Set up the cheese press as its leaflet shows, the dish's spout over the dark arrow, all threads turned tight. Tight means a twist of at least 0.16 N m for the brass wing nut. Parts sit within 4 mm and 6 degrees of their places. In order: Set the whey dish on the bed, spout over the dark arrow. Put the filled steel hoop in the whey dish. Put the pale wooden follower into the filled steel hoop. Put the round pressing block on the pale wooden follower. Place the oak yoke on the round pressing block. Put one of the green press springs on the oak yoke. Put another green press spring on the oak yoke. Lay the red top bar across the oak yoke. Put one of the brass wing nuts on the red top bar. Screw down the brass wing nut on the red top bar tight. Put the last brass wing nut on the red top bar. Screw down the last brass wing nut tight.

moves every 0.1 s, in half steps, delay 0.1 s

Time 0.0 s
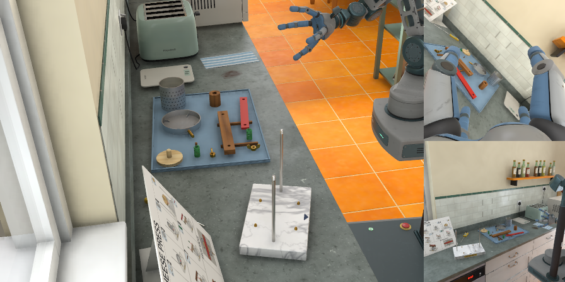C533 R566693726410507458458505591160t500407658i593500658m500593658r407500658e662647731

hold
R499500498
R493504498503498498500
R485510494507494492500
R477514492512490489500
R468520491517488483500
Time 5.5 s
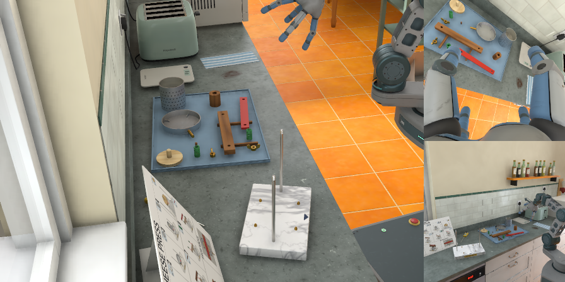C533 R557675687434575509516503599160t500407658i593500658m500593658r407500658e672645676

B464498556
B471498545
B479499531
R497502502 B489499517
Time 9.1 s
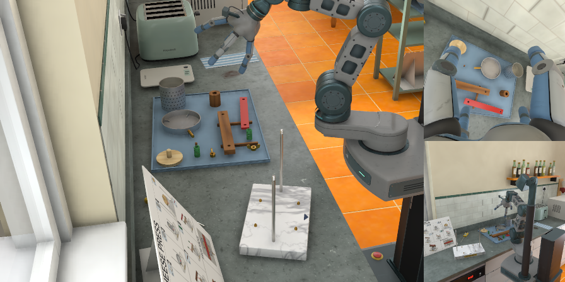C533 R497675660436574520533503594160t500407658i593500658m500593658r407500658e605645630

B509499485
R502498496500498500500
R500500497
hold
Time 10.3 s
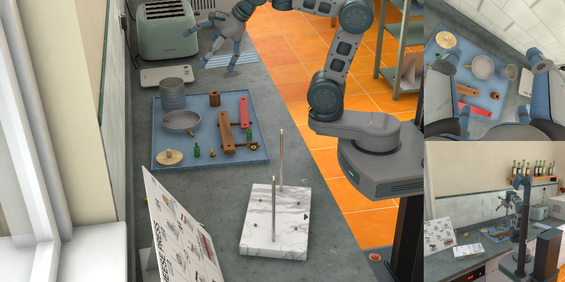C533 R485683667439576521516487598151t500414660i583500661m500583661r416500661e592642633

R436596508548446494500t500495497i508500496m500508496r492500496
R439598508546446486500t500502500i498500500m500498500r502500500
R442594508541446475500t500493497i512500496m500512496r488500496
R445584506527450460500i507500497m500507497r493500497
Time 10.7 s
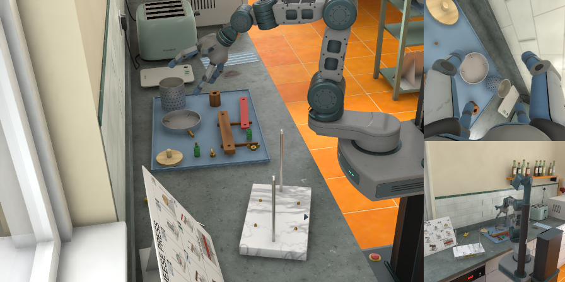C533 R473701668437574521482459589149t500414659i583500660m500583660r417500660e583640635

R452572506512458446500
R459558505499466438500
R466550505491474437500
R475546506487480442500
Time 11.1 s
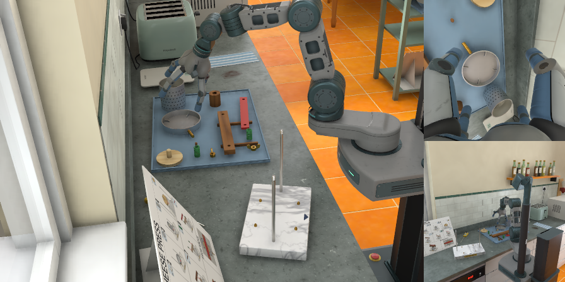C533 R463718669467594511437469571160t500411657i589500658m500589658r411500658e549648644

R481546504488484450500
R487548502490490463500
R493550500493496480500
R498538501497500492500
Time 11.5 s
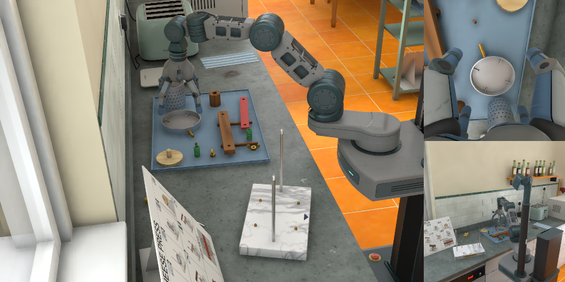C533 R460728670498600501424498565160t500410657i590500657m500590657r410500657e530664649

R501518502
hold
hold
R500498500
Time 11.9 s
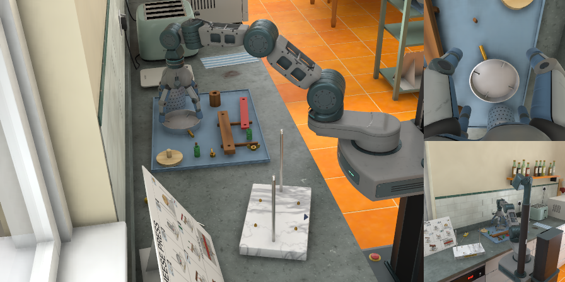C533 R460732670500600500424500565160t500410657i590500657m500590657r410500657e529665650

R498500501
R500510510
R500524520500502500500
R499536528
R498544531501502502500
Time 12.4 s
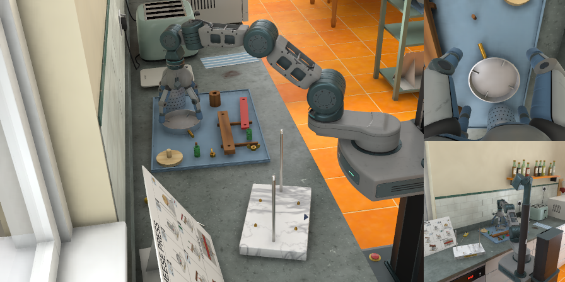C533 R460735673500600500425500566160t500410657i590500657m500590657r410500657e528667652

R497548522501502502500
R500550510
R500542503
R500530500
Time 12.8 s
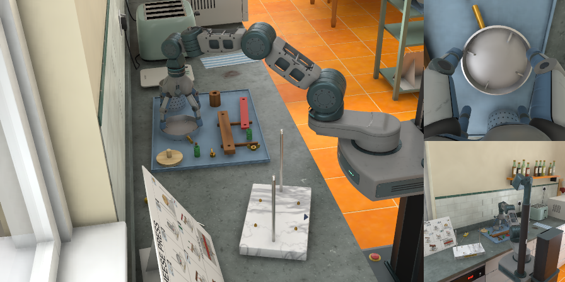C533 R459745677500600500425500566160t500410657i590500657m500590657r410500657e527669654

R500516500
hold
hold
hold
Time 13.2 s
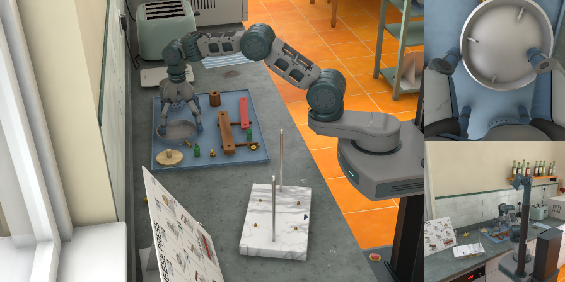C533 R459748677500600500425499566160t500410657i590500657m500590657r410500657e527669654

hold
R500476500
R499452496
R496436471
R490436440
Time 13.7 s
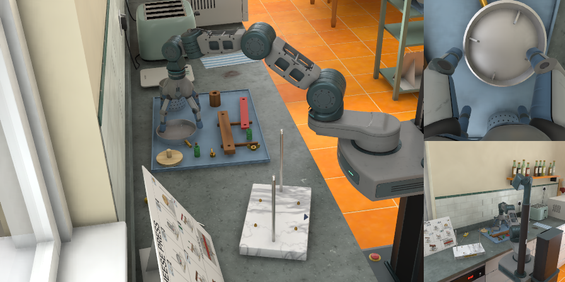C533 R459742676499600500425499567160t500410657i590500657m500590657r410500657e528667652

R487450415
R487466408
R490478423
R491486444
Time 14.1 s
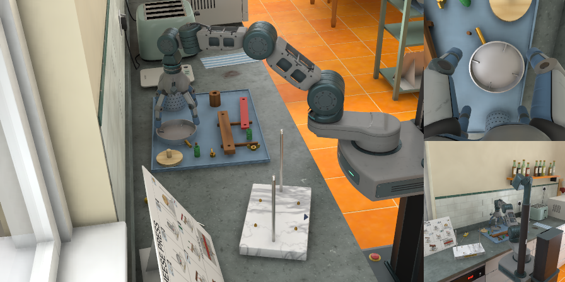C533 R457732659499600501425499566160t500410657i590500657m500590657r410500657e528664642

R497492472
hold
hold
hold
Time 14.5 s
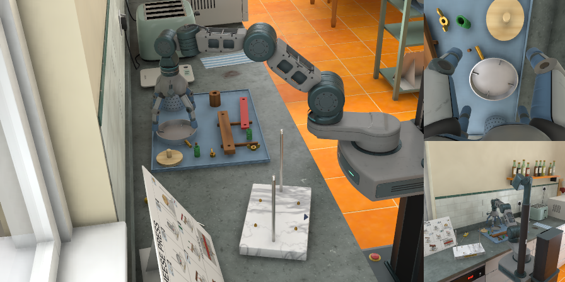C533 R456731653499600501425499566160t500410657i590500657m500590657r410500657e527664640

hold
R499514508499498498500
R499528518499494498500
R499542528500492500500
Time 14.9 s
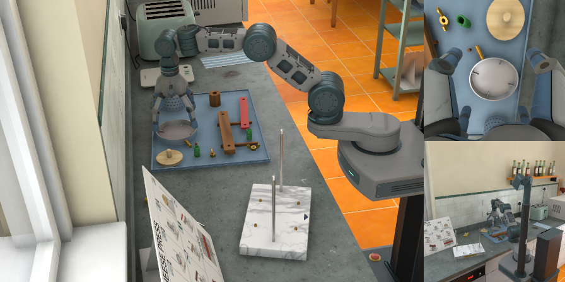C533 R456733654500600500425500566160t500410657i590500657m500590657r410500657e527665642

R500548527500490500500
R500552520500492500500
R498552511
R501544504
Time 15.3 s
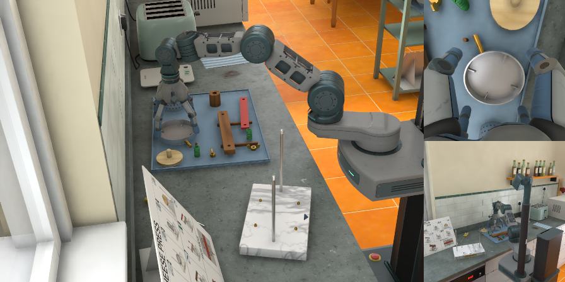C533 R456743659501600500421500561160t500410657i590500657m500590657r410500657e525668644

R500530500
R500516500
hold
hold
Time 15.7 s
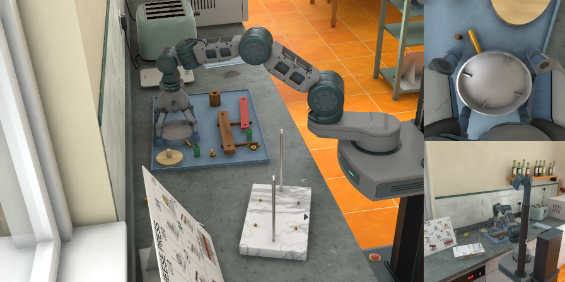C533 R456749660500600500421500561160t500410657i590500657m500590657r410500657e525669645

hold
Rt500512500i488500500m500488500r512500500
hold
Rt500511500i488500500m500489500r511500500
Rt500503500i498500500m500498500r502500500
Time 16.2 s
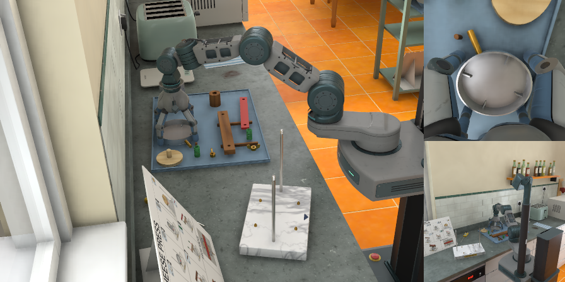C533 R456749660500600500421500561139t500421658i580500658m500579658r421500658e525669645

Rt500509501i487500502m500487502r513500502
Rt500521501i468500501m500468501r532500501
Rt500533500i451500497m500450497r550500497
Ri451500496m500450496r549500496
Rm500451496
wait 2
R502472499
R505440494500498500500
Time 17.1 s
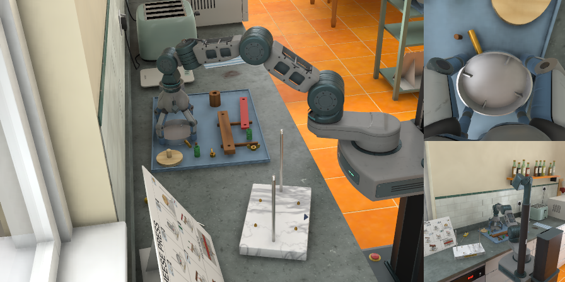C533 R456748660500600500421500561132t500425658i576500658m500576658r424500658e525668644

R516408478500496500500
R530392463500494500500
R541388445500492500500e549446476
R552394432499490498500
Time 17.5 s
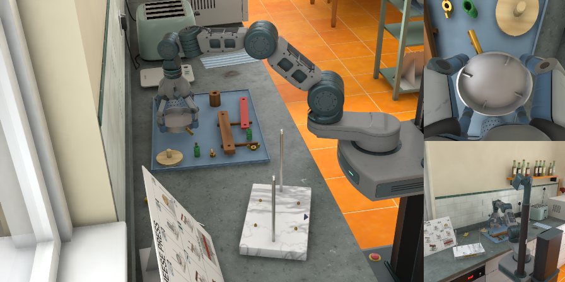C533 R460729654500600500419499559132t500425658i576500658m500576658r424500658e533659640

R559404422499488498500
R561412415499486498500
R564420408499484498500
R566426404500484497500
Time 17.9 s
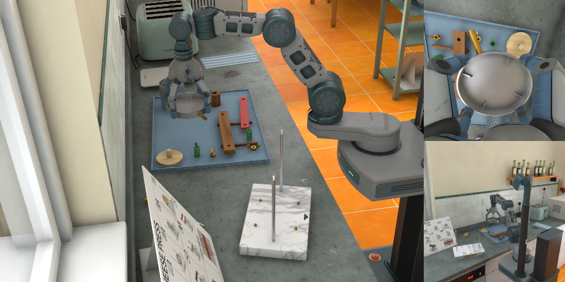C533 R472709638500600500414500551132t500425658i576500658m500576658r424500658e546648633

R568434400500482497500
R568442397500482500500
R571448395500482500500
R572450392499482498500
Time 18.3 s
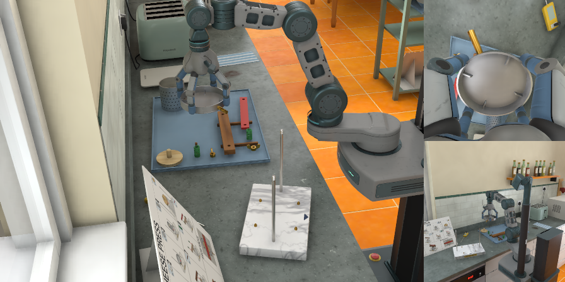C533 R486696617499600500408499540132t500425658i576500658m500576658r424500658e559643624

R572456392500482497500
R574460391499484498500
R576466391499484498500
R579470392499484498500
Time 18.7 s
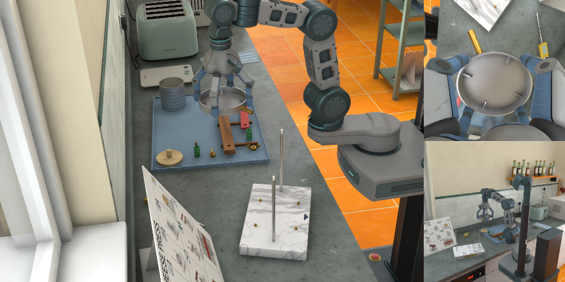C533 R501687594500600500404500528132t500425658i576500658m500576658r424500658e568641617

R579474392500484497500
R579476392500486500500
R582480392500486500500
R585486393499484498500
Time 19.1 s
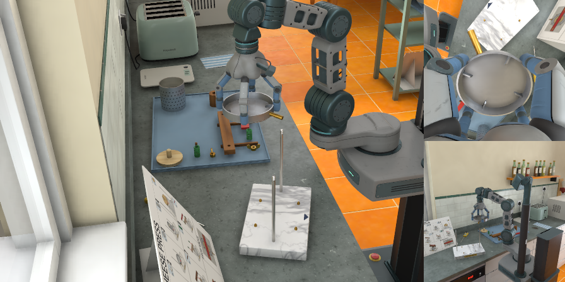C533 R518681572499600500402499517132t500425658i576500658m500576658r424500658e575641610

R582494392499484498500
R582506392499484498500
R579528399499482498500
R575554410499484498500
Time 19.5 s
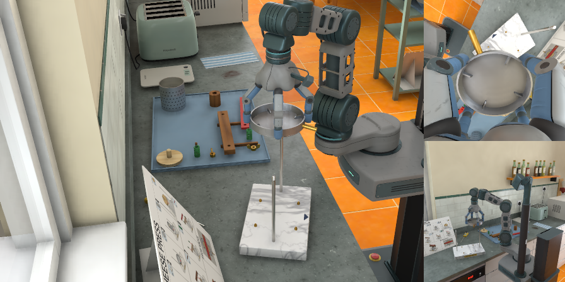C533 R536682549500600500400500506132t500425658i576500658m500576658r424500658e579641602

R560586433500484500500
R542612456500482500500
R524626475499480498500
R510632487498480501500
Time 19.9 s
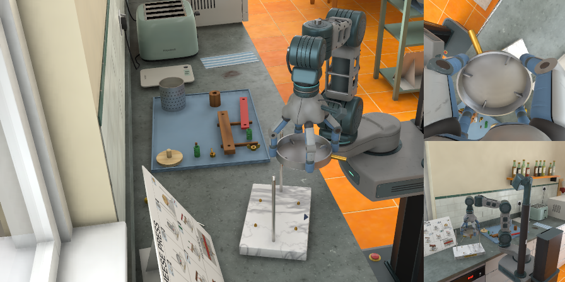C533 R547701537500600501400500493132t500425658i576500658m500576658r424500658e581641599

R492634496498480501500e478500494
R474628505497482500500
R444606512499486498500
R422576515500490500500
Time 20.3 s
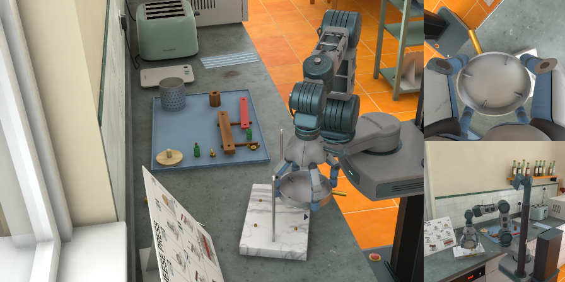C533 R545728536500600501402500480132t500425658i576500658m500576658r424500658e575641595

R423544517
R439522515498498501500
R467508509
hold
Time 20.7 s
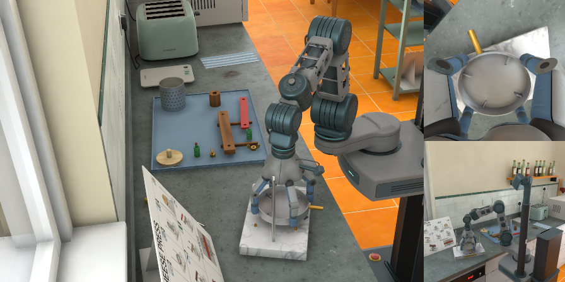C533 R531737538500600501403500476132t500425658i576500658m500576658r424500658e568643592

R498498501
hold
hold
R498502501
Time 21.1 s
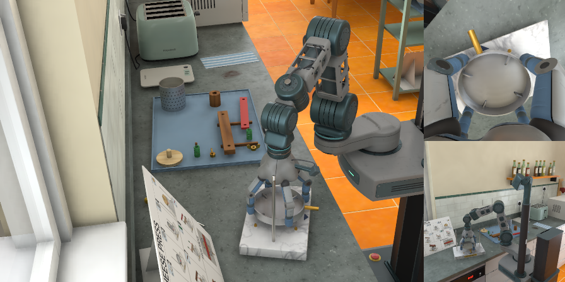C533 R530737538500600500403500476132t500425658i576500658m500576658r424500658e568643592

R498506501500502500500
R500508503
R500508503
R500510503i453501496m499452496r548501496
